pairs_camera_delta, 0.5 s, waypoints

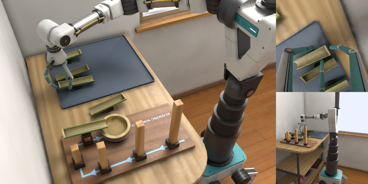R -349 -38 1294, 0 70 71, -80 -42 42, 64, tips 0 -38 199, 33 19 199, -33 19 200. Base. Camera 1726, 0 -70 -71

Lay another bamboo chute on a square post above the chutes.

position x=+0 y=+0 z=+0 grip=-14 thumb thumb_x=+0 thumb_y=+8 thumb_z=+0 index index_x=-6 index_y=-3 index_z=+0 middle middle_x=+7 middle_y=-4 middle_z=+0 | base forward=+0 left=+0 turn_left=+0.0
